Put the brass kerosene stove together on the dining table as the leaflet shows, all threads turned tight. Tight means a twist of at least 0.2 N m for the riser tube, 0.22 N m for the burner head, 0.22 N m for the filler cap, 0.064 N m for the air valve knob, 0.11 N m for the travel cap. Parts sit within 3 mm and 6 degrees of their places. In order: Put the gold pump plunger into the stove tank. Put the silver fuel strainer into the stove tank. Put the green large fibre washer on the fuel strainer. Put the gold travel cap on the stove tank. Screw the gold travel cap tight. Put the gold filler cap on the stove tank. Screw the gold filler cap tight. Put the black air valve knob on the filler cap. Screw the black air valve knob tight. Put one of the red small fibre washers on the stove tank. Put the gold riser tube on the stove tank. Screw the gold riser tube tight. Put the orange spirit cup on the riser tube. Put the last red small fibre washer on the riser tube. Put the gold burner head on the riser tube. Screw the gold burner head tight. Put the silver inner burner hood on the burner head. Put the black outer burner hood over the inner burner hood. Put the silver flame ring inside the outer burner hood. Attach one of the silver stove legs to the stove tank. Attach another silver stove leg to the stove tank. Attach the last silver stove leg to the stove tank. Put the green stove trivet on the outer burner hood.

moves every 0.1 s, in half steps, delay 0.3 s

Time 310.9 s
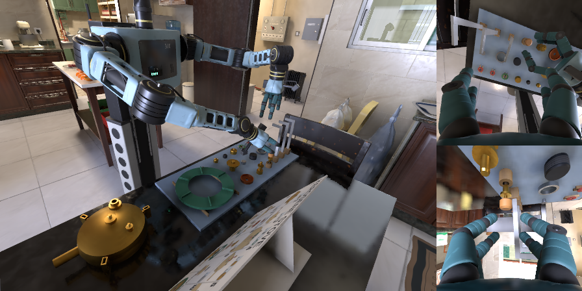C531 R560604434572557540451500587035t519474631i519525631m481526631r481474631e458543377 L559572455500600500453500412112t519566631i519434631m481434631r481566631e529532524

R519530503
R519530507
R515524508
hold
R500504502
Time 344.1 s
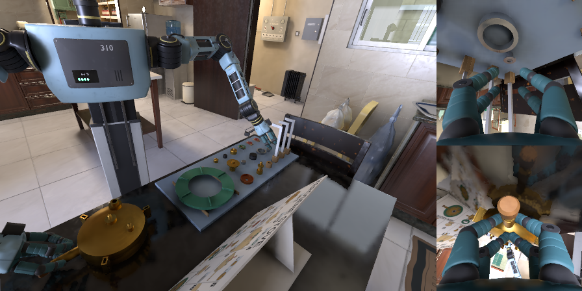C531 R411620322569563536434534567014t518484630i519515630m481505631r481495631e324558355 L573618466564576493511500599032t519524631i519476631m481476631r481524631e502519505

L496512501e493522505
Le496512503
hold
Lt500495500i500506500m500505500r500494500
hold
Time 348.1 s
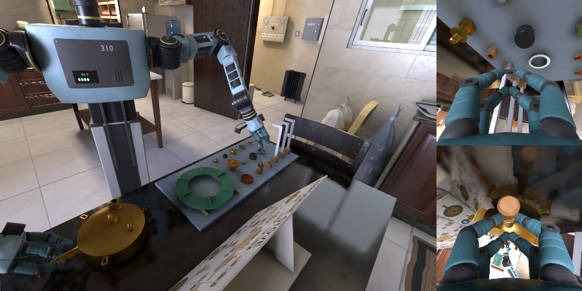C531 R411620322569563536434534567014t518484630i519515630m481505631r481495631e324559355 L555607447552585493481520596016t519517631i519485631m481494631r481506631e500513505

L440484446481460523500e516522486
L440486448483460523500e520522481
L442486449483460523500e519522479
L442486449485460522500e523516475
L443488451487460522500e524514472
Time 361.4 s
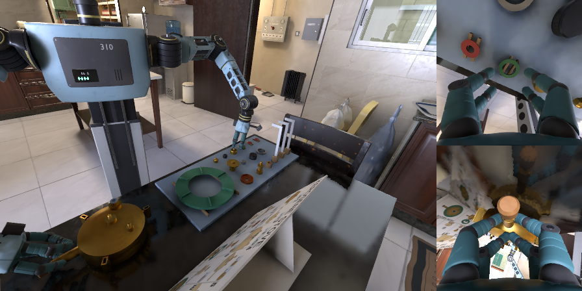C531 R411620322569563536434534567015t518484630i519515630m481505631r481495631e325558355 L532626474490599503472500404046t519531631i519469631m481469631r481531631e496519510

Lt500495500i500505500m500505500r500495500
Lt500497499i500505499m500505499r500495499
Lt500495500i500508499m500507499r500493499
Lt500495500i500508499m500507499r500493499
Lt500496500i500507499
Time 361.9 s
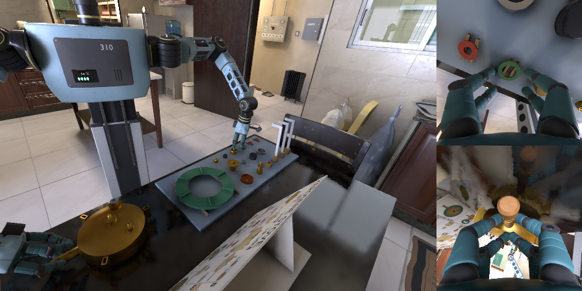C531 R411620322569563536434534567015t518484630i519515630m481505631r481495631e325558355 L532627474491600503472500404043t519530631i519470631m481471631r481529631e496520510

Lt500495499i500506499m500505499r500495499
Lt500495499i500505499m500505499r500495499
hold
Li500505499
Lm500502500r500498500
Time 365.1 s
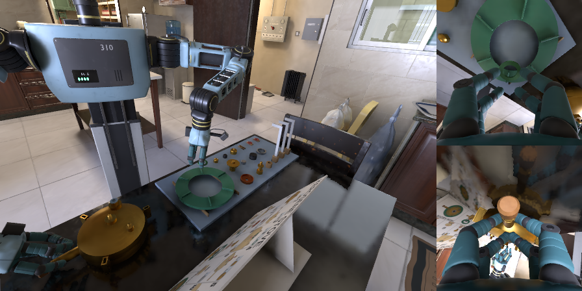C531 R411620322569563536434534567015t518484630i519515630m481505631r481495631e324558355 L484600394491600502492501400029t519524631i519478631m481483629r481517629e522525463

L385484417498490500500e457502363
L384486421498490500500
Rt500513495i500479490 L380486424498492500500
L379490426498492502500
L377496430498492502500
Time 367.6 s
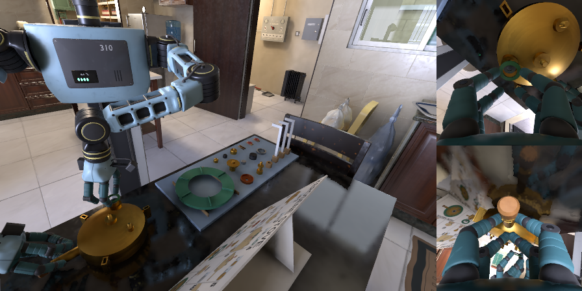C531 R411620322569563536434534567015t518484630i519515630m481505631r481495631e324558355 L425605354491600499506500400029t519524631i519478631m481483629r481517629e490534399

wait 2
L500500502
L500504500502498502500
L500506500
L500508502
L500508502
L500512502
L500512502
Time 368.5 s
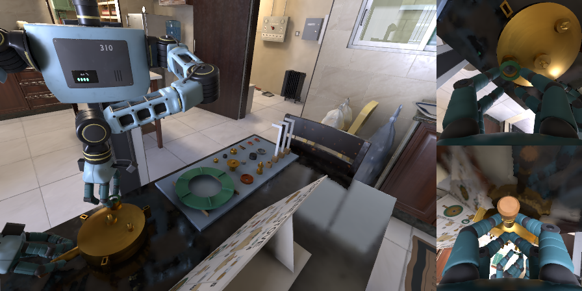C531 R411620322569563536434534567015t518484630i519515630m481505631r481495631e324558355 L425606354490599500507501400029t519524631i519478631m481483629r481517629e490534399

L500514502
L501514504
L501512504
Lt500495499i500507498m500502500r500498500
L500502502
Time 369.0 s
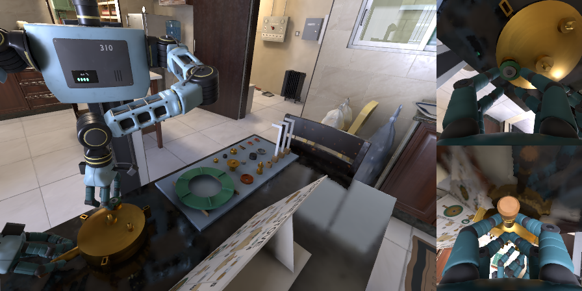C531 R411620322569563536434534567015t518484630i519515630m481505631r481495631e324558355 L425608354490599500507501400029t519524631i519478631m481483629r481517629e490535399

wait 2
Lt500497499i500504499
Lt500499500i500501500
Lt500502500i500498500m500498500r500502500
Lt500504500i500496500m500495500r500505500
Lt500505500i500496500m500494500r500506500
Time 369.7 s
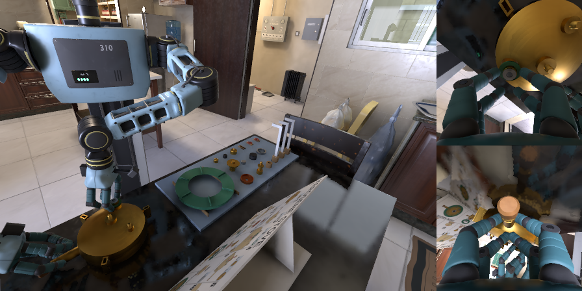C531 R411620322569563536434534567015t518484630i519515630m481505631r481495631e324558355 L425610354490599500507501400030t519524631i519478631m481485629r481515629e489536399

Lt500503500m500493501r500507501
Lt500501500m500493501r500507501
Lt500499500m500494501r500506501
Lr500504501
Lm500497501r500503501
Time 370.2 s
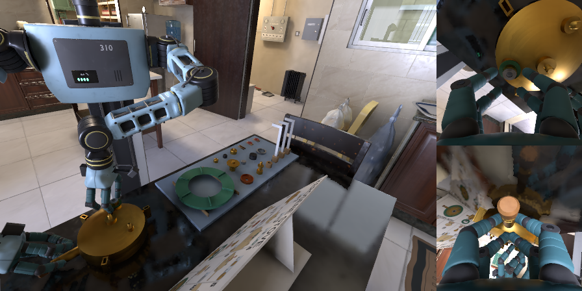C531 R411620322569563536434534567015t518484630i519515630m481505631r481495631e324558355 L425610354490599500507501400039t519528631i519473631m481479630r481522630e489536399

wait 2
L500486502
L506472503r500499500
L531458506500494500500t500496499i500506499m500506499r500494499
L564452509498488500500t500497500i500502500m500503500r500497500e551466529
L601460516496478501500t500497499i500505499m500505499r500495499
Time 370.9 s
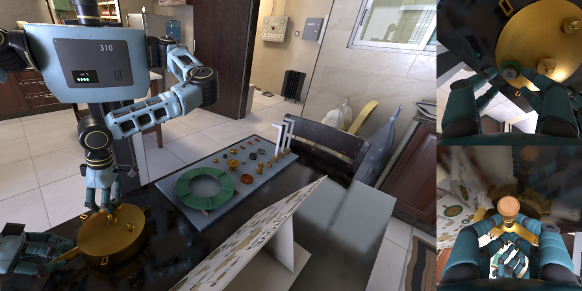C531 R411620322569563536434534567015t518484630i519515630m481505631r481495631e324558355 L425609354490599500507501400038t519527631i519473631m481473631r481527631e489536399

L631472524496470501500t500501500i500499500m500500501r500500501
L648490534496462501500t500500501m500499500r500501500
L653502543496458501500t500500501i500499501
L651510556494452501500m500499500
L647516566494450503500
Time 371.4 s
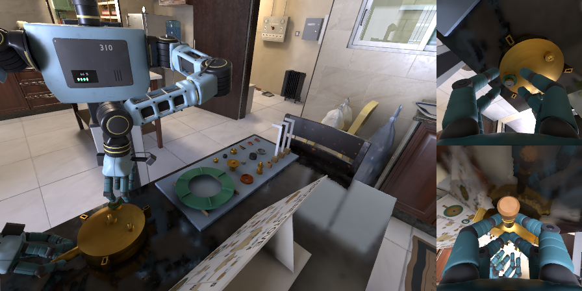C531 R411620322569563536434534567015t518484630i519515630m481505631r481495631e324558355 L439601356490599497518499402031t519524630i519477630m481477631r481523631e501530408

L639520582492448503500
L630524593493446505500
L616524609493446507500
L602524621493446507500
L587524633493448507500
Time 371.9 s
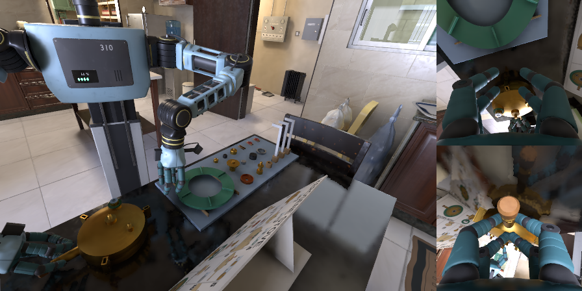C531 R411620322569563536434534567015t518484630i519515630m481505631r481495631e324558355 L471603367490599489550495413032t519524631i519476631m481476631r481524631e518529435

L574524641493448509500
L561524649495450511500
L550524653495454511500e439460660
L540526654495458509500e424458648
L531526653495462509500
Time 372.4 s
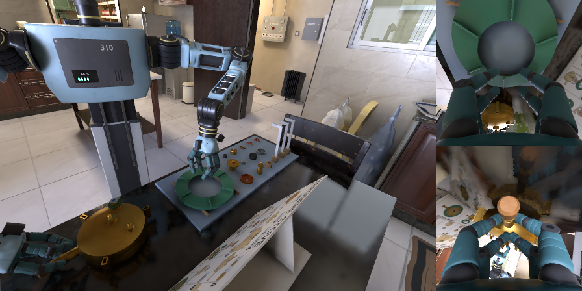C531 R411620322569563536434534567015t518484630i519515630m481505631r481495631e324558355 L492608393491597478579494439032t519524631i519476631m481476631r481524631e520526472

L522528640495468509500
L515530621497476506500
L507532582
L502532546
L501522520
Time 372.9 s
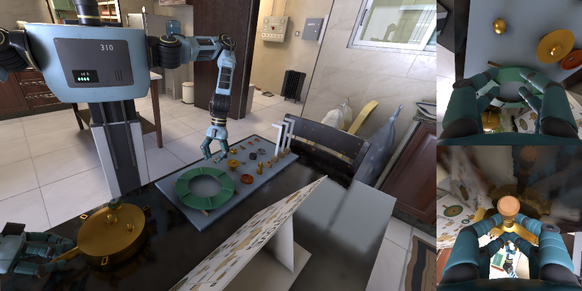C531 R411620322569563536434534567015t518484630i519515630m481505631r481495631e325558355 L501614424491595471594499466032t519524631i519476631m481476631r481524631e504517502

hold
L499502504
hold
hold
hold
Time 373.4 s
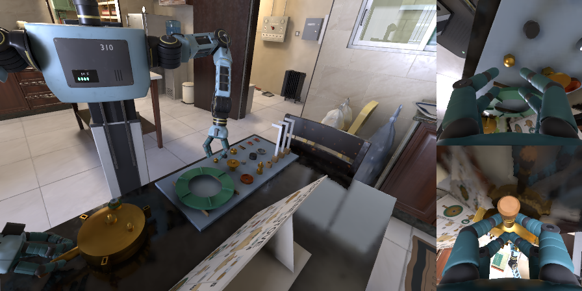C531 R411620322569563536434534567015t518484630i519515630m481505631r481495631e325558355 L502620435491595470596500472032t519524631i519476631m481476631r481524631e500514506

hold
L498500500
L498500498
hold
hold
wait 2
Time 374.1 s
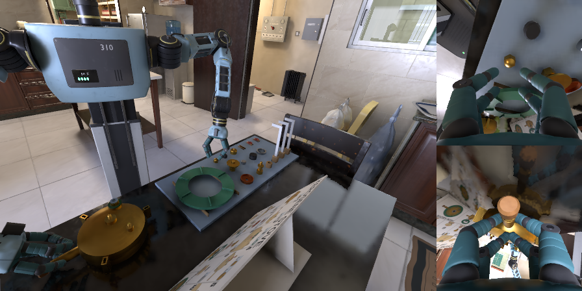C531 R411620322569563536434534567015t518484630i519515630m481505631r481495631e325558355 L502620435491595470596500472032t519524631i519476631m481476631r481524631e500514506

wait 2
L498504502
L500512502
L500524502
L500532502500502500500
L498530502
L500524502
L498514502500500500500
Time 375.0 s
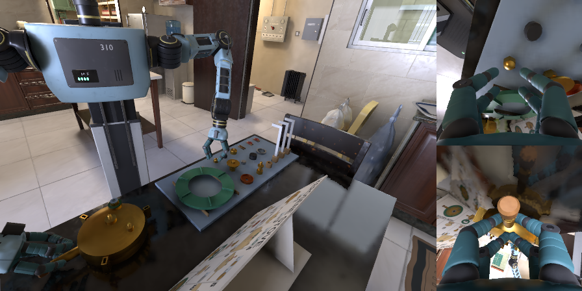C531 R411620322569563536434534567015t518484630i519515630m481505631r481495631e325558355 L502622435491595470596500472032t519524631i519476631m481476631r481524631e502515505

hold
hold
Lt500494500i500506500m500505500r500496500
hold
Lm500505500r500496500
Lt500498499i500502499m500501500r500499500
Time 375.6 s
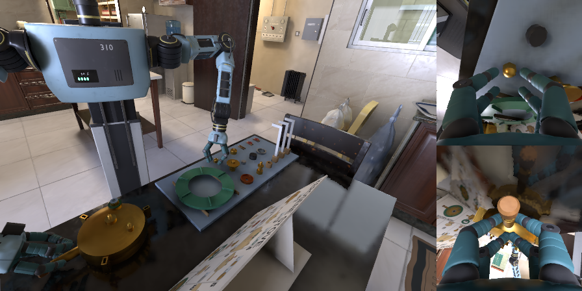C531 R411620322569563536434534567015t518484630i519515630m481505631r481495631e325558355 L502626435491595470596500471032t519524631i519476631m481476631r481524631e504517502

Lt500495499i500507498m500506499r500494499
Lt500492497i500511496m500510496r500490497
Lt500493498i500510497m500510497
Li500507498m500506498r500495498
Lt500498500i500504499m500499501r500501501
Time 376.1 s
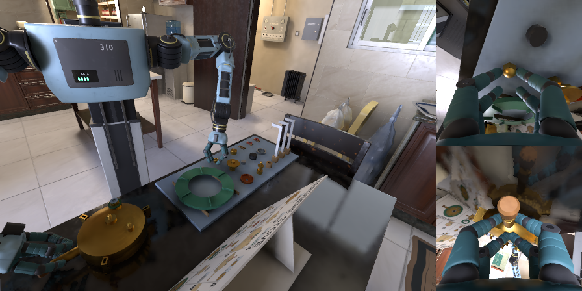C531 R411620322569563536434534567015t518484630i519515630m481505631r481495631e325558355 L502626435491595471596500471019t518518631i519483630m481482631r481519630e504517502

Lm500497502r500503502
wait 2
L500488500
L499474496
L497452478e484494516
L494438454500498500500
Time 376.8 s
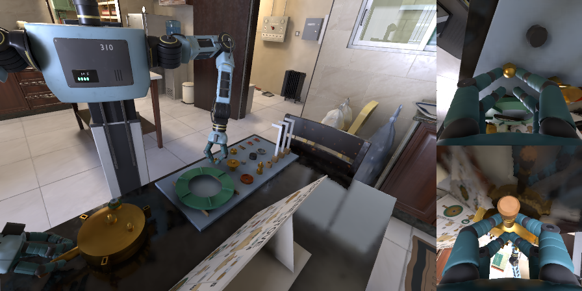C531 R411620322569563536434534567015t518484630i519515630m481505631r481495631e325558355 L502626435491595471596500471017t518517631i519483630m481487630r481514630e504517502

L491434420500496500500
L485442393500494500500
L480452373500492500500
L475460366498492500500
L471466363498490500500
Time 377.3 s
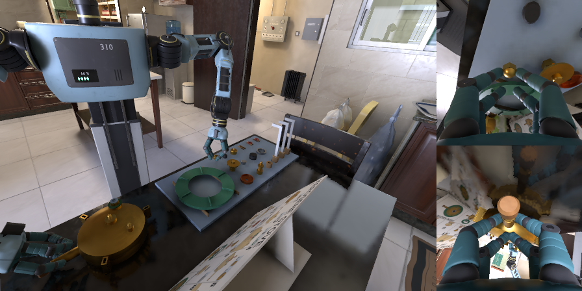C531 R411620322569563536434534567015t518484630i519515630m481505631r481495631e325558355 L501617428491595471596500472017t518517631i519483630m481487630r481515630e503516503

L467470363498490500500
L461474364500490498500
L455476365500490498500
L449476366498488498500t500496499i500505499m500501499r500499499
L443476369498488500500i500506499m500502499r500498499e512514351
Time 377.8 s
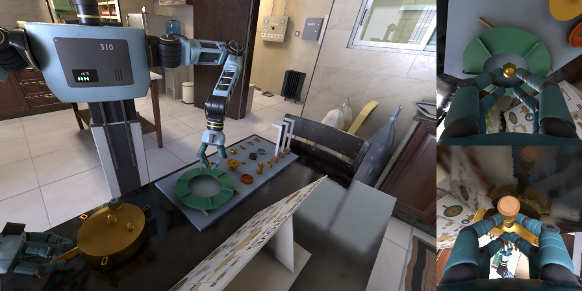C531 R411620322569563536434534567015t518484630i519515630m481505631r481495631e325558355 L497609400493595471598501478017t518517631i519483630m481487630r481515630e516523484

L434478374498488500500t500495498i500507498m500503498r500497498e500506353
L427478379498490500500t500495498i500509497m500503499r500497499
L418478386498490500500t500494498m500503499r500497499
L410478391498490500500t500494498i500510496m500503499r500497499
L401480397498490500500
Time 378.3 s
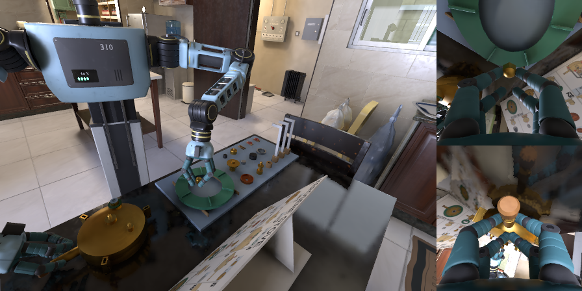C531 R411620322569563536434534567015t518484630i519515630m481505631r481495631e324558355 L487604372496595471599500487017t518517631i519483631m481488629r481513629e522527453

L395480401498490500500e438506373
L390484408498492500500e429504381
L387486417498492500500e420506390
L393498430e420508406
L407510444498496500500
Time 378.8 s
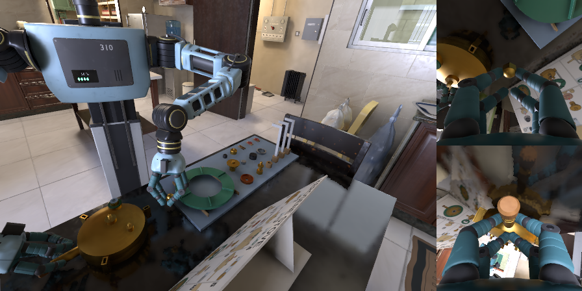C531 R411620322569563536434534567015t518484630i519515630m481505631r481495631e324558355 L468600348498595470600500494016t518516630i519484630m481491628r481510628e513529424

L441522466
L472528486
L492522499
hold
Lt500496499i500507498m500497501r500502501
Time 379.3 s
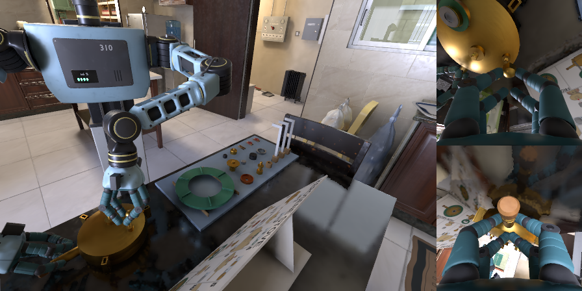C531 R411620322569563536434534567015t518484630i519515630m481505631r481495631e324558355 L447600333499595470600500498016t518516630i519484630m481492628r481510628e498530405

Lt500497500i500505499m500495502r500504502
hold
Lr500503501
hold
hold
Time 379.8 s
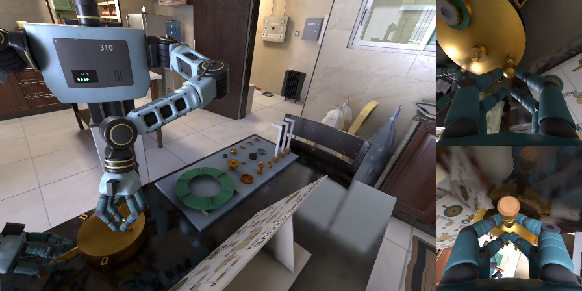C531 R411620322569563536434534567015t518484630i519515630m481505631r481495631e324558355 L446603332499595469600500498017t518517631i519484631m481490628r481511629e497532404

L503500504
hold
hold
hold
hold
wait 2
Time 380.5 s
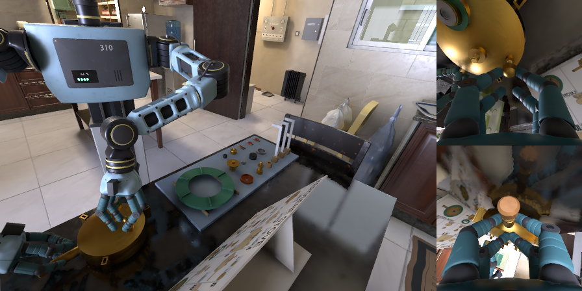C531 R411620322569563536434534567015t518484630i519515630m481505631r481495631e324558355 L446604333499595469600500498017t518517631i519483631m481487630r481514630e497532404

hold
L500500502
L502502502
L502506502
L502508502
Ri499479490 L500510502
L498510502
L498512502
Ri499479490 L500512502498500498500
Ri499479490 L500512502
